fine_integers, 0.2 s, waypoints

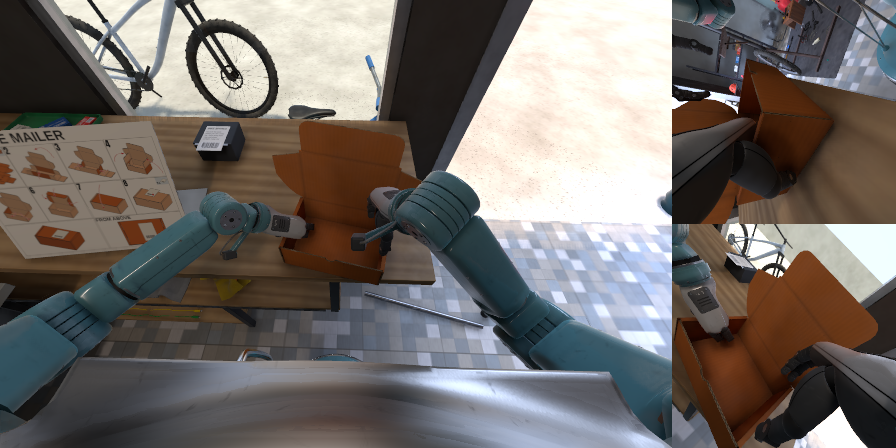R 385 -76 164, -4 0 -100, 99 14 -4, 73, tips 15 3 124, 21 91 125, 4 91 126. L 468 114 25, 51 -2 -86, 10 99 3, 4, tips 13 -38 123, 21 -56 124, 4 -58 124. Base. Head 1 57. Camera 123 2 593, 54 1 -84, 2 -100 0
38479,-7627,16392,-20449,-23459,395,7346,1514,254,12438,2127,9127,12489,415,9072,12576,46758,11442,2494,1388,26052,112,400,1309,-3838,12285,2139,-5648,12383,423,-5827,12363,0,0,0,247,10011

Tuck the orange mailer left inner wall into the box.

38453,-7684,16344,-20456,-23453,416,7335,1518,248,12437,2087,9065,12512,419,9088,12575,46254,11617,2494,23,26097,484,0,1845,-6133,11255,2037,-4334,11839,445,-5154,12101,-2,-8,-1,246,10011
